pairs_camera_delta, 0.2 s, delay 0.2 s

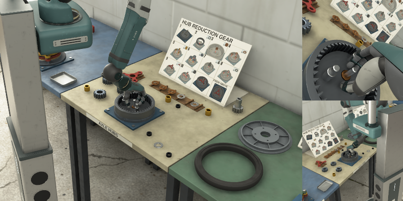R -73 14 1899, -4 80 59, 83 -31 47, 34, tips 15 21 124, 24 70 125, 6 70 125. Base. Camera 1084, 3 -84 -54

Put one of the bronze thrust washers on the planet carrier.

position x=+2 y=-43 z=-27 rotation rx=+0.0 ry=-0.1 rz=+0.0 grip=-1 thumb thumb_x=+0 thumb_y=+2 thumb_z=+0 index index_x=+0 index_y=+1 index_z=+0 middle middle_x=+0 middle_y=+0 middle_z=+0
